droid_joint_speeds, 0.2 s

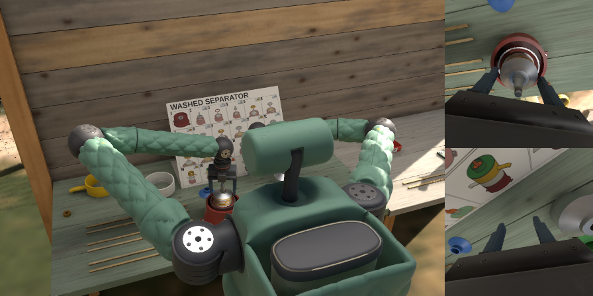R joints 86 47 -97 103 -95 80 -106, 782 -222 71, 0 1 -100, -30 -95 -1, 58. L joints 104 29 -111 121 93 -72 66, 608 -1 139, 0 0 -100, -38 -92 -1, 82. Torso joints 629. Base. Camera -657 407 1199, 80 -26 -54, -32 -95 -2

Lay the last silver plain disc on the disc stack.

[0.00, 0.00, 0.00, 0.00, 0.00, 0.00, 0.00, 0.48, 0.00, 0.00, 0.00, 0.00, 0.00, 0.00, 0.00, 0.15, 0.000, 0.000, 0.000, 0.00]
